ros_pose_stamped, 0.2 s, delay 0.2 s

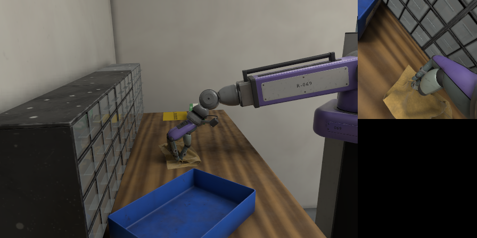R 441 -460 23, 1 -7 -100, 85 -52 5, 0, tips 15 39 123, 21 52 120, 4 50 124, -12 48 120, -28 50 106. Camera 1093 163 423, -70 -66 -28, -68 73 -3
pose: {position: {x: 0.4413, y: -0.4598, z: 0.0235}, orientation: {x: 0.871, y: 0.489, z: -0.012, w: 0.035}}
gripper: {position: 0.0000}
thumb: {thumb_x: 0.0151, thumb_y: 0.0389, thumb_z: 0.1229}
index: {index_x: 0.0211, index_y: 0.0522, index_z: 0.1203}
middle: {middle_x: 0.0038, middle_y: 0.0495, middle_z: 0.1240}
ring: {ring_x: -0.0123, ring_y: 0.0480, ring_z: 0.1197}
little: {little_x: -0.0282, little_y: 0.0504, little_z: 0.1063}

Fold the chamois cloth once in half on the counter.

pose: {position: {x: 0.4407, y: -0.4594, z: 0.0291}, orientation: {x: 0.871, y: 0.489, z: -0.013, w: 0.034}}
thumb: {thumb_x: 0.0171, thumb_y: 0.0574, thumb_z: 0.1150}
index: {index_x: 0.0204, index_y: 0.0446, index_z: 0.1177}
middle: {middle_x: 0.0045, middle_y: 0.0431, middle_z: 0.1209}
ring: {ring_x: -0.0123, ring_y: 0.0487, ring_z: 0.1196}
little: {little_x: -0.0281, little_y: 0.0503, little_z: 0.1066}
